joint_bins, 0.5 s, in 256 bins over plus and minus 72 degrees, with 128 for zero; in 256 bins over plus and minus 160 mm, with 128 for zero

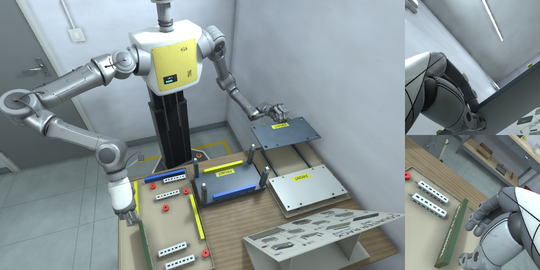R joints 43 85 -65 124 37 -59 83, 585 -411 161, 0 0 -100, 97 -24 0, 37, tips 14 24 135, 25 77 136, 7 77 136, -11 43 72. L joints -19 25 -2 103 6 41 19, 502 388 154, 96 -25 -10, -9 6 -99, 0, tips 14 -27 137, 22 -43 118, 6 -43 117, -11 -41 115. Torso joints 825. Base. Camera 1001 -354 871, -62 34 -71, 50 87 -2

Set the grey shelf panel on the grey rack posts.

128 128 128 128 128 128 128 90 128 128 128 128 128 128 128 128 128 128 128 128 125 114 122 151 119 106 121 0 128 128 128 128 128 128 128 128 128 128 128 128 128 128 128 128
